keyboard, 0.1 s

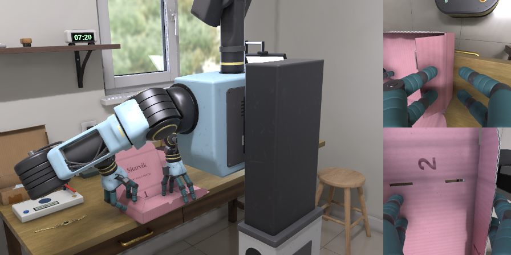R -68 563 1198, 8 99 -9, 67 -12 -73, 112, tips 18 -66 131, 19 66 131, -19 66 131, -19 -66 131. L -236 516 1060, 28 93 26, -66 38 -65, 27, tips 18 23 131, 19 -20 131, -19 -21 131, -19 22 131. Base. Camera 584, -1 25 97, 100 3 0

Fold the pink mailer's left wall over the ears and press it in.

R> x11 L> d2 f4 w2 i1 l1 z2
